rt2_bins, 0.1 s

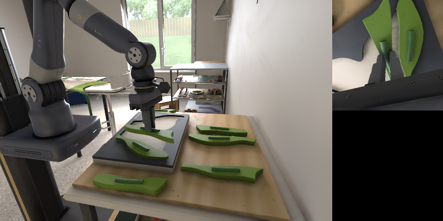R 490 -46 95, 4 -1 -100, -25 -97 0, 12. Base. Camera 678 -548 348, -24 90 -35, 97 24 -4

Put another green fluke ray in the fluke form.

0 122 128 127 128 128 127 255 128 128 128
